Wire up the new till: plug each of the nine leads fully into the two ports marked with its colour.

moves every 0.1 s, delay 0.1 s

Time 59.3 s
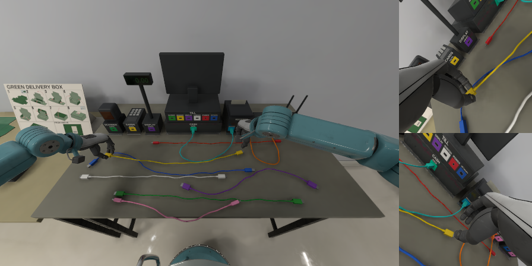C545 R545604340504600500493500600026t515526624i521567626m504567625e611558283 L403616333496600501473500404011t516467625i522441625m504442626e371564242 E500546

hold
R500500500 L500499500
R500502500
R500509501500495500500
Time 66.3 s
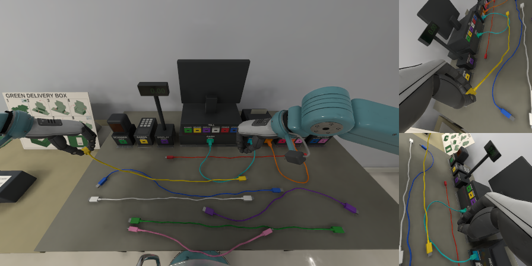C545 R537585315503600503427500568000t514541623i522551625m505550625e622547274 L410585315497600503429500429010t516468625i520442625m504444625e366528232 E500546

L506504504500505500500
L511510508500510500500
L515515511500514500500e504577524
L518517514500516500500e513572532
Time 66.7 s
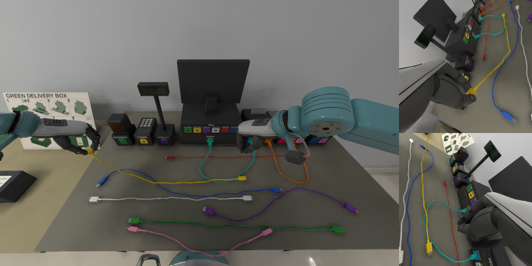C545 R537585315503600503427500568000t514541623i522551625m505550625e622547274 L412587316497600503424500435010t516468625i520442625m504444625e365539236 E500546

L522518516500518500500t500478493i500513495m501508496
L523519516500519500500
L522519516500519501500
L521520516500518501500
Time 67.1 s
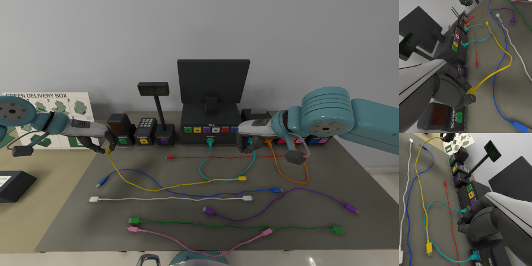C545 R537585315503600503427500568000t514541623i522551625m505550625e622547274 L421594323499600504410500456011t516468625i520442625m505444625e372563249 E500546

L520523518500518500500
L520526520500518500500
L518532524500517500500
L514536527501515500500
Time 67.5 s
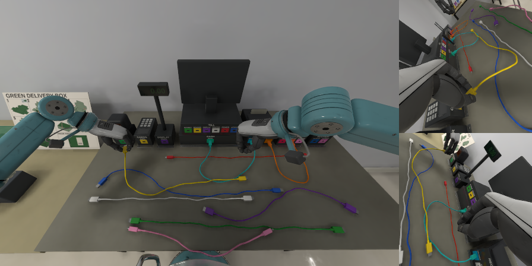C545 R537585315503600503427500568000t514541623i522551625m505550625e622547274 L430604330499600503402500482011t516468625i520442625m505443625e382573263 E500546

L509532526501510500500
L505524524500506500500
L502514521
L501507516501501501500
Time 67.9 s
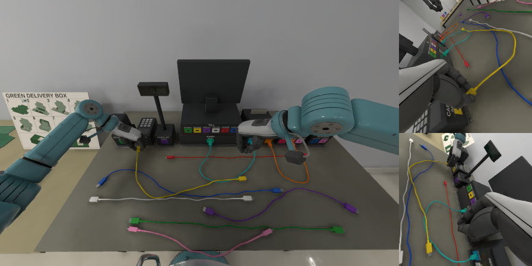C545 R537585315503600503427500568000t514541623i522551625m505550625e622547274 L434617341500600503400500499011t516468625i520442625m505443625e394577275 E500546

L500503509
Rt501504500i499497500
hold
hold
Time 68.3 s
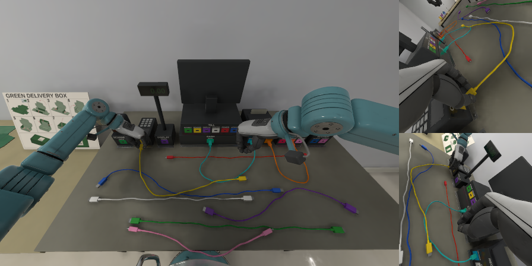C545 R537585315503600503427500568000t515541624i521551625m505550625e622547274 L434619346500600504400500500011t516468625i520442625m505443625e398576279 E500546

hold
Rt501503499i500497499
Rt501502499
Ri500498499
Ri500498499
Rt501504499i500497499
Ri500497499 L500500500500501500500
L501500502500506500500
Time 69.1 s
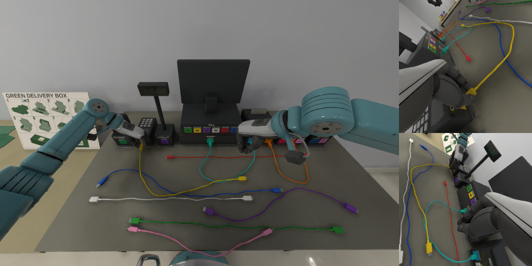C545 R537585315503600503427500568000t515541624i522551626m505550625e622547274 L434619346499600504400500500011t516468625i520442625m505443625e397576278 E500546

L502500503500511501500
L501499502500508501500
hold
L500500500
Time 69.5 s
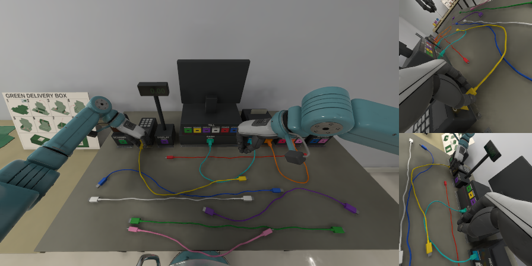C545 R537585315503600503427500568000t515542624i522551626m505550625e622547274 L434619346499600504401499510011t516468625i520442625m505443625e400575281 E500546

Rt500503499
hold
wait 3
L501500501500500501500
L501500503
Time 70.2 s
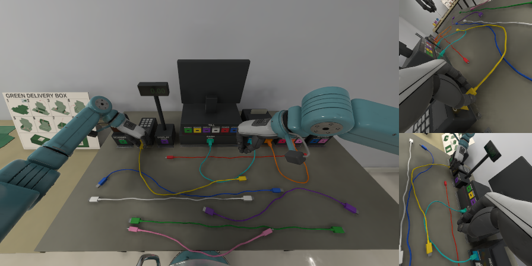C545 R537585315503600503427500568000t515542624i522551626m505550625e622547274 L435619347499600504400499510011t516468625i520442625m505443625e400575282 E500546

L500500504
L500500504
L500500504
hold
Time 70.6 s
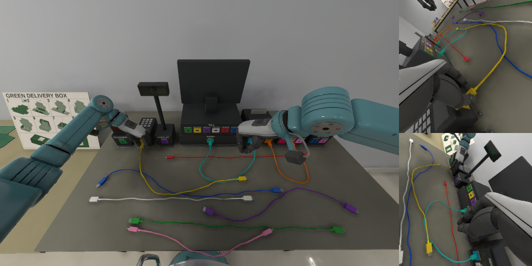C545 R537585315503600503427500568000t515542624i522551626m505550625e622547274 L435619348498600504401498510010t516468625i520442625m505443625e401574283 E500546

Ri500498499
hold
hold
L499500504501504500500t500472488i500517493m499510495
L498500507502507500500t500470487i500518492
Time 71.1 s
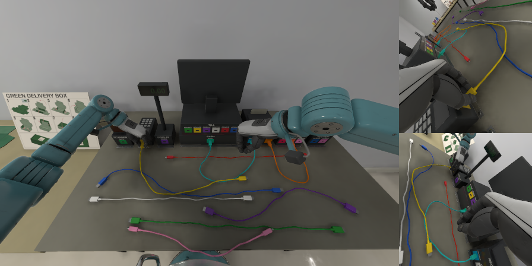C545 R537585315503600503427500568000t515542624i522551625m505550625e622547274 L435619348498600504401498511010t516468625i520442625m505443625e402574284 E500546

L498500508503506500500
L498500510504504500500t499471488m501510495
L498501511504502500500
Ri499497499 L498500511t501470487i499519492
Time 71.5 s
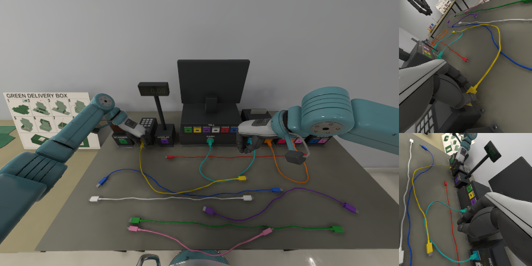C545 R537585315503600503427500568000t515542624i522551625m505550625e622547274 L434619350499600507402498519009t518466624i521440625m503443625e404573286 E500546

L498500511503500500500
L498500509
L498500510503499500500
L498500511
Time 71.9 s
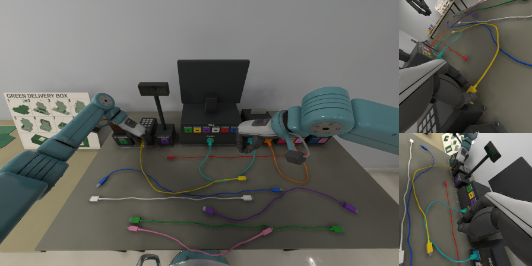C545 R537585315503600503427500568000t515542624i522551626m505550625e622547275 L434619351499600508402498520009t519465624i520439625m504442625e404572287 E500546

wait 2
R500501501i500498499 L499500505501499500500t499479491i500516494m501509496
R500500500t500498499i500502500m500504500 L500500501500500500500t500493498i500505499m500503499
Rt500490500i501512501m500508499 L500500500t500501500i500499500m500499500
Rt500485500i501514500m500514501
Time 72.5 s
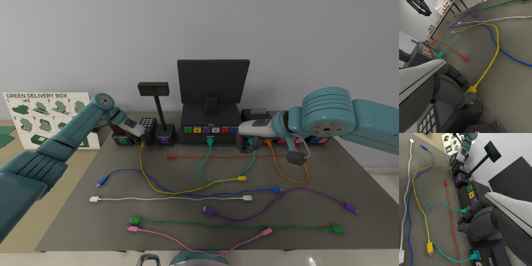C545 R537585315503600503427500568000t515541624i522552625m505550625e622547274 L434619351499600508402498520010t519465624i521439626m504442626e404572286 E500546

Rt500486501i500514500m500514501 L499500501500499500500t500501500i499498500m500498500
Lt500501500i500498500m500498500
R500502502500502500500t501497500i499503500 L500494498t499506500i500495500m500493500
R500503504500505500500 L500488494t498507499i501494499m500491499
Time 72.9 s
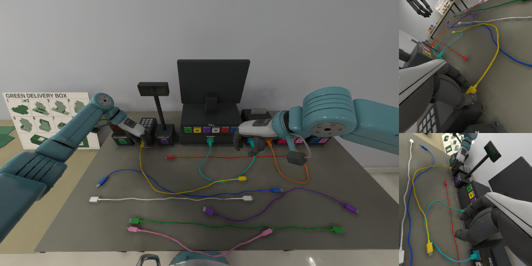C545 R537584314503600503427500568025t514527624i522567626m505566626e622547274 L434619350499600508402498520015t519467625i520436626m504439626e404572286 E500546

R500505507500509500500 L500482486500498500500t497505500i501497500m500493500
R499507510500512500500 L500478479500496499500i501500500m500498500
R499509512500514500500 L500475472500492499500t498501500
R500510513500516500500 L500474468500489499500
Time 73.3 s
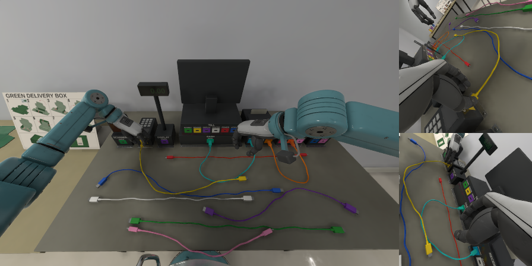C545 R537587317503600502436500577026t515526624i522568626m505567626e620548275 L434612345499600508401498517027t517474624i521431626m504431626e398573281 E500546

R500511514500518500500 L500475472500487499500t499500500m500501500e472497472
R499511514501518499500 L500477480500485499500
R499511515501518499500 L500480487500484499500
R500511515500517500500 L501482493500484499500
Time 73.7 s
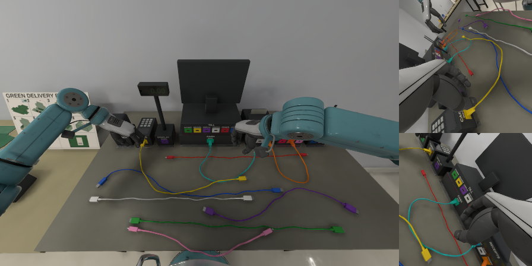C545 R537591323504600502457500590026t515526624i522568626m505567626e616551280 L434601334498600509400498498026t515474624i521432626m504432626e386572270 E500546

R500511514500517500500 L500483496500484499500
R500510514500517500500 L500483497501484499500
R499508512500514500500 L500486497501487499500
R499506508500511500500 L500490498500490499500
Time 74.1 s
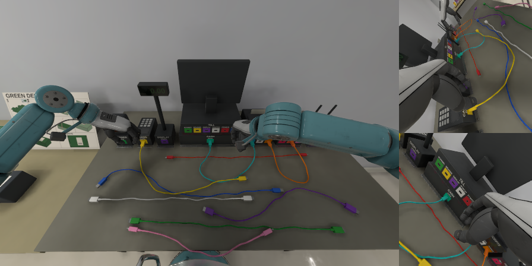C545 R537596329504600500481500598026t515526624i522568626m505567626e610555285 L434594331497600509403499474026t515474624i521432626m504433626e382570264 E500546

R500504504 L500495499
hold
hold
hold
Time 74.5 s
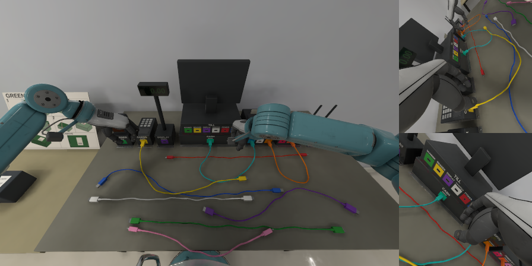C545 R537597331504600500491500600026t515526624i522568626m505567626e608556286 L434591331497600509406500466026t515474624i521432626m504433626e380569263 E500546

B496499500
B484495500
R500499499 B469490501
R501498497501501500500 B459487501
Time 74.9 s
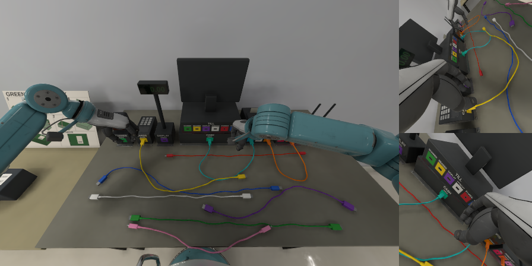C546 R537598331504600500491501600026t515526624i522568626m505567626e608556287 L434591330497600509406500466026t515474624i521432626m504433626e380569264 E500546

B457487501
B463489501
B476493501
hold
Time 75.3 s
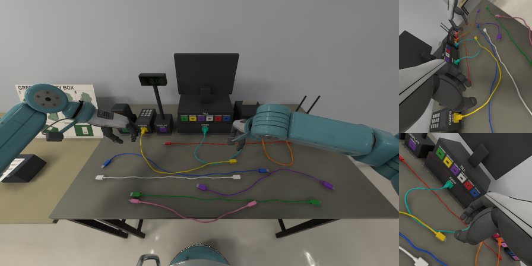C545 R537597332504600501492500600026t515526624i522568626m505567626e607556289 L434591331497600509406500466026t515474624i521432626m504433626e380569265 E500546

hold
hold
hold
hold
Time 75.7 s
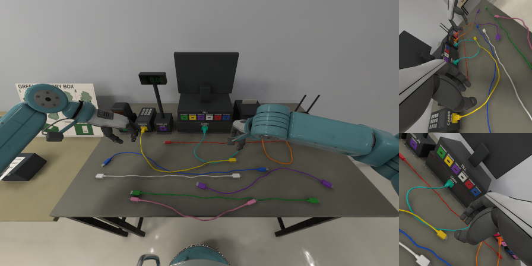C545 R537597331504600500492500600026t515526624i522568626m505567626e608556286 L434591331497600509406500466026t515474624i521432626m504433626e381569263 E500546

hold
hold
R500514501i500499499m500499499
R501529501t500505499i499496499m500497499
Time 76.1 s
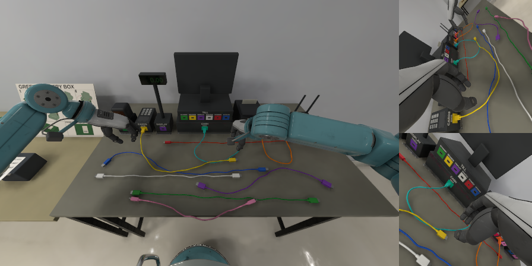C545 R537598332504600501492500600026t515526624i521567626m505567626e608556286 L434591331497600509406500466026t515474624i521432626m504433626e381569263 E500546

R501542502t500502500i500498500m500499500
R501546503t500504500i500498500m500499500
R500541502t501510498i500494499m500497499
R500532501t500499500i500501500m499500500e498511496
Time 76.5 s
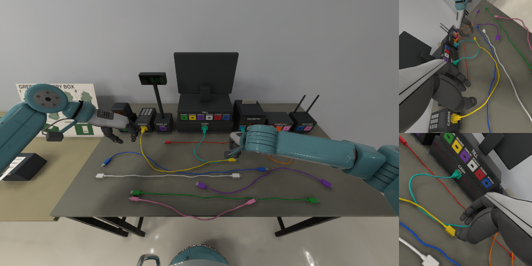C545 R537615332504600500492500600020t516530624i521564625m505565625e607564284 L434591331497600509406500466026t515474624i521432626m504433626e380569263 E500546

R500523501
R500515500m500502501
R501508496
R501503493
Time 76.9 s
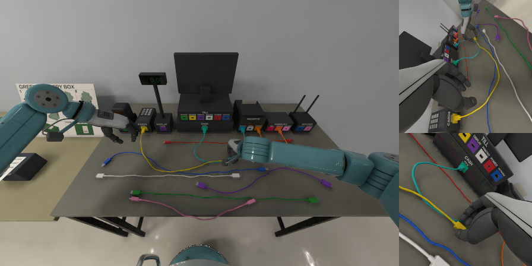C545 R537624333504600500492500600022t515529624i521565625m504565625e606568283 L434591331497600509406500466026t515474624i521432626m504433626e380569263 E500546

R501501492
R501501492
R500503495
R500504498
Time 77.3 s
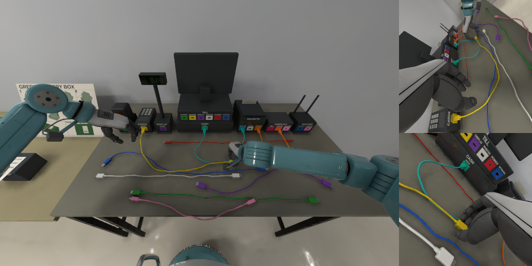C545 R537625330504600501492500600023t515528624i521566625m504566625e607569281 L434591331497600509406500466026t515474624i521432626m504433626e380569263 E500546

R500504499
hold
Ri500499501
hold
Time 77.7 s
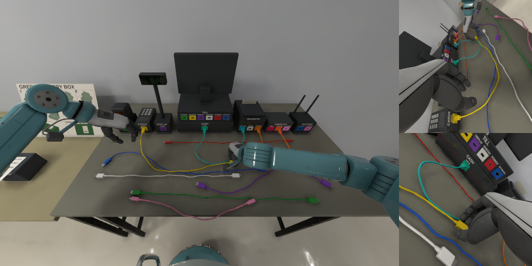C545 R537625330504600501492499600023t515528624i521566625m504566626e607569281 L434591331497600509406500466026t515474624i521432626m504433626e381569263 E500546

Rt500502501m500497500
Rt500504501i500494500m500495500
R500503499i500493500m500494500
Rt500506500i500495500m500494500
Rt500506500i500498499m500494500
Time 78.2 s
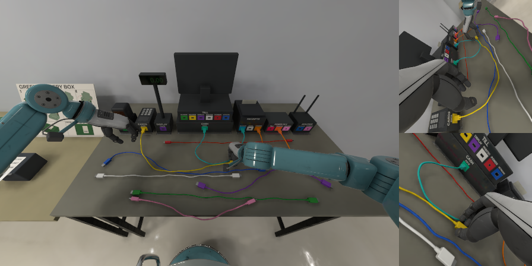C545 R537625330504600502492499600017t515531625i521564626m504562626e607569281 L434591331497600509406500466026t515474624i521432626m504433626e381569263 E500546

Rt500505499i500492498m500498499
Rt500511497i500488497m500495498
Rt501516495i499485496m500493497
R500503498
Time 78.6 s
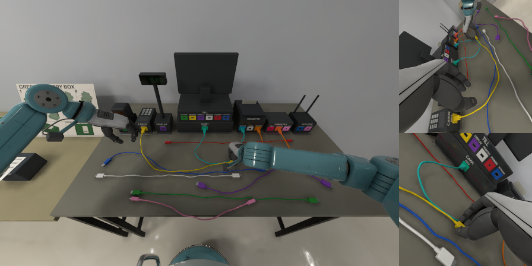C545 R537625330504600501492499600013t516533625i521561626m504560626e607569281 L434591331497600509406500466026t515474624i521432626m504433626e381569263 E500546

R500499498t501515495
R500492498i500487496
R499481500500500500500
R495473503500501500500
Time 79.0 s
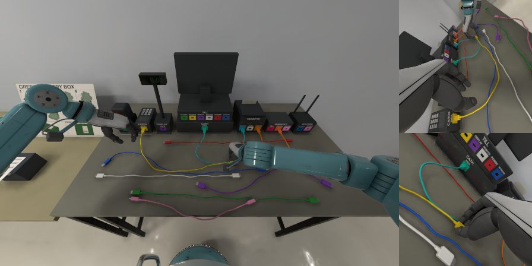C545 R537624329504600501492500600011t516533625i521559626m504559626e607569281 L434591331497600509406500466026t515474624i521432626m504433626e380569263 E500546

R484473510500506500500
R471478516500510500500e466496527
R463486519500512500500e454499530
R462495519500513500500e451502526
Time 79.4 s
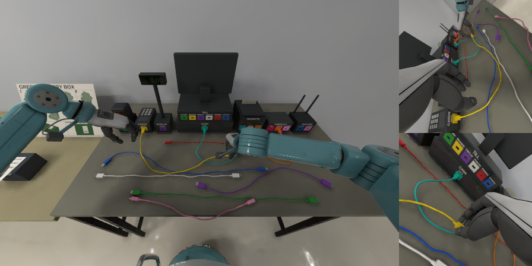C545 R531613333504600500500500600011t515533625i522558626m504558626e600566288 L434591331497600509406500466026t515474624i521432626m504433626e380569263 E500546

R469509517500513500500
R479521514500511500500
R494527507500506500500
R505526501
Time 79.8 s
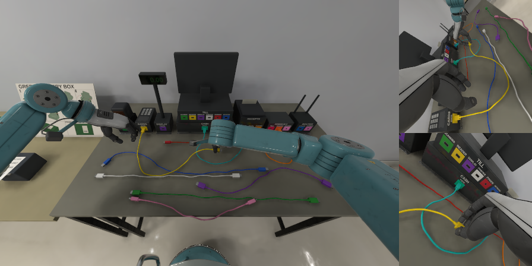C545 R518616340504600499518500598011t515533625i522558626m504558626e582569296 L434591331497600509406500466026t515474624i521432626m504433626e381569263 E500546

R508520498
R506513498
R502506500
R501503500
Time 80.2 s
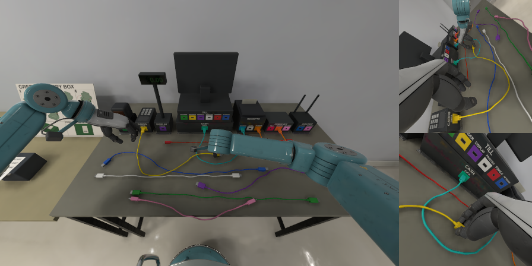C545 R520624340504600499519500598011t515533625i522558626m504558626e583573293 L434591331497600509406500466026t515474624i521432626m504433626e380569263 E500546

hold
hold
R501501500t501513496i499492497m500496498
Rt500504499i500497499m500499499
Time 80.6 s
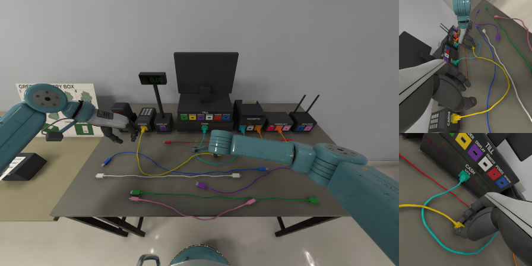C545 R520624340504600499519500598011t515532625i522558626m504558626e583573293 L434591331497600509406500466026t515474624i521432626m504433626e380569263 E500546

Rt500499500i500501500m500501500
Rt500499500i500501500m500501500
R500500500t500498500i500502500m500502500
R500499500t500498500i500502500m500502500
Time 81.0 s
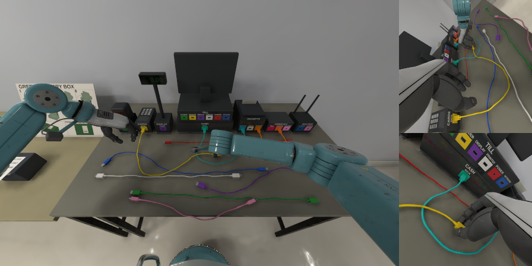C545 R520624340504600499519500598014t515531625i522560626m504560626e584573293 L434591331497600509406500466026t515474624i521432626m504433626e380569263 E500546

R500494500t500495500i500507500m500506500
R500487500t500494499i500508499m500507499
R500474500t500497499i500506499e501486506
R500464500i500502500
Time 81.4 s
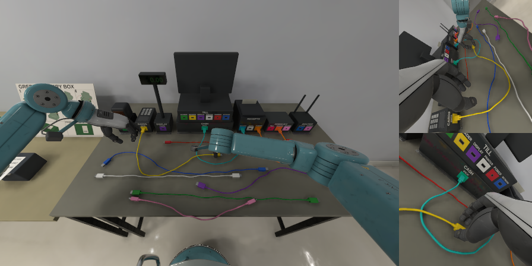C545 R520622340504600499519500598024t515526625i522566626m504565626e584572294 L434591331497600509406500466026t515474624i521432626m504433626e380569263 E500546

R500465500t500501500
R499474500
R500486500
hold
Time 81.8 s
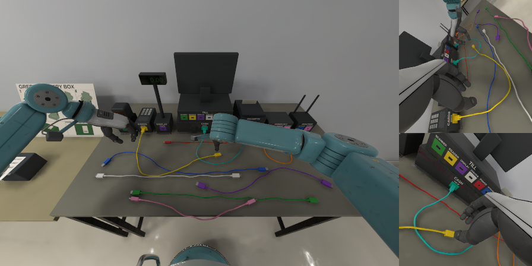C545 R520609340504600499519500598027t515526624i522568626m504568625e584566296 L434591331497600509406500466026t515474624i521432626m504433626e380569263 E500546

R500499500
hold
hold
hold
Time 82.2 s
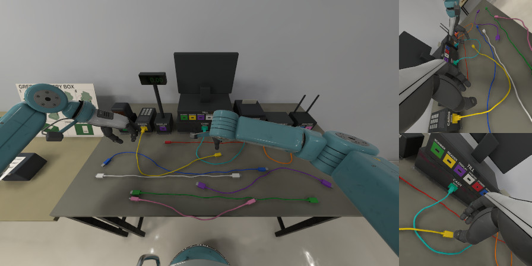C545 R520607340504600499519500598027t515526625i522568626m504568625e584565296 L434591331497600509406500466026t515474624i521432626m504433626e380569263 E500546

R501505500500495500500
R501510500500489500500
R502514500500485500500
R503515499500482500500
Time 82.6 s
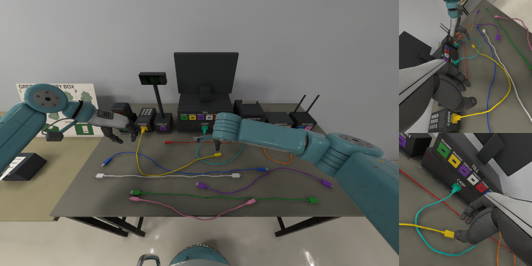C545 R520610340504600500509500600027t515526625i522568626m504568625e586566295 L434591331497600509406500466026t515474624i521432626m504433626e380569263 E500546

R503517499500481500500e517500492
R502519499500482500500
R502522500500486500500
R502525500500491500500
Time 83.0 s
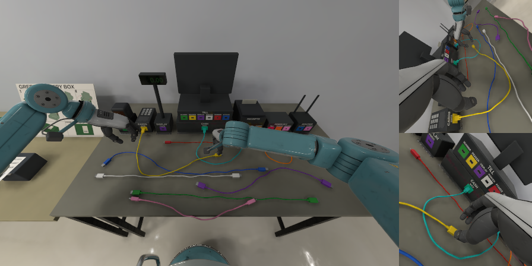C545 R521618340504600501483500598027t515526625i522568626m504568625e593567292 L434591331497600509406500466026t515474624i521432626m504433626e380569263 E500546

R500521500
R500515500500499500500
R500508499
hold
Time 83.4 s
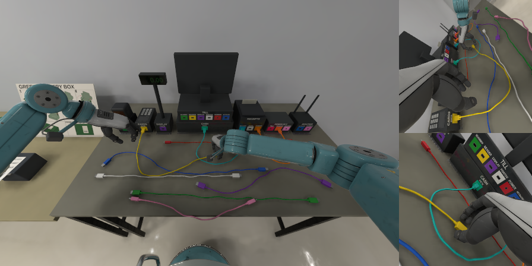C545 R521625340504600501477500597027t515526625i522567626m504568625e594570290 L434591331497600509406500466026t515474624i521432626m504433626e380569263 E500546

Ri499500500
hold
Rt500504500i500496500m500498501
Rt500506500i500494500m500496501 L500499500
R501501500i500493500m500495500
Rt500505500i500492500m500494500
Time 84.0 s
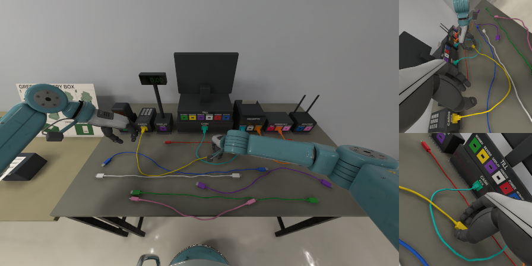C545 R521625340504600501477500597022t515529625i521566626m504566626e594570290 L434591331497600509406500466026t515474624i521432626m504433626e380569263 E500546

Rt500505500i500492500m500494500
Rt500505500i500492499m500494500
Rt500504499i500494498m500498499
Rt501513496i499490496m501497498
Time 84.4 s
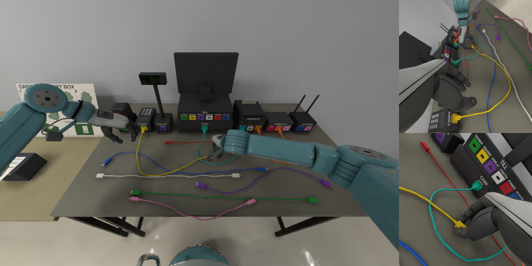C545 R521625340504600501477500597013t515532625i521560627m504560626e594570290 L434591331497600509406500466026t515474624i521432626m504433626e380569263 E500546

R500501499t502521492i499487494m501495497
R500497499t502523491i499486494m501494497
R500490499500499500500i499484494m500492497 L500501499
R500477499500498500500 L500501497
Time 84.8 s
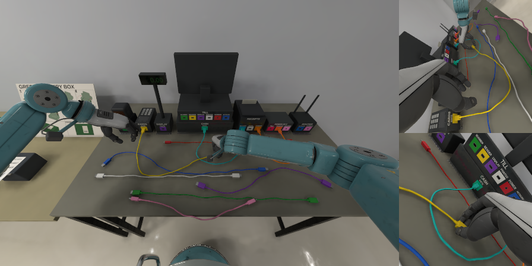C545 R521625340504600501477500597011t515534624i521559626m505560625e594570290 L434591331497600509406500466026t515474624i521432626m504433626e380569263 E500546

R500467497500495500500e507481504 L500500495
R500464494500489500500e512478503 L500500494
R500467491499484500500e514479500 L500500493
R500471489499482500500e515482498 L500500493
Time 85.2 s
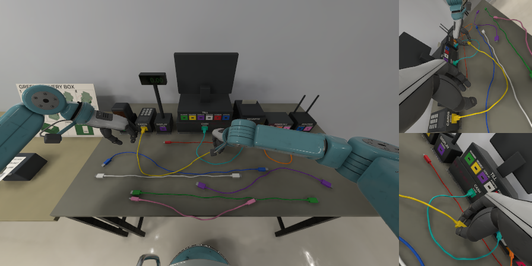C545 R521613338504600502468500595011t515534624i522559626m504560626e597564291 L434591329497600509406500466026t515474624i521432626m504433626e380569262 E500546

R500473489500482500500e514483496 L500499493
R500475489500482500500e513484496 L501501493
R500476490500482500500 L500501493
R500481491499485500500 L500501494
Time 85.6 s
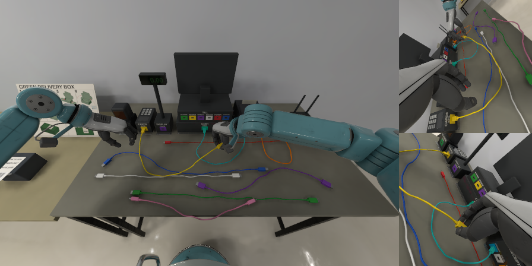C545 R521601334504600503445500583011t515534624i522559626m504560626e603556290 L434591326497600509406500466026t515474624i521432626m504433626e378568259 E500546

R500486493499489500500 L500500496
R500492497500494500500 L500500498
hold
hold
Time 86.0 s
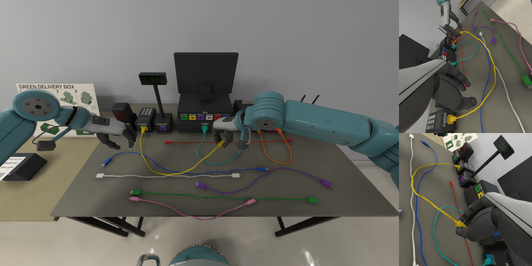C545 R521595331503600503431500573011t515534624i522559626m504560626e606552289 L434591324497600509406500466026t515474624i521432626m504433626e377568258 E500546

hold
hold
B502500500
B510500500
B525500499
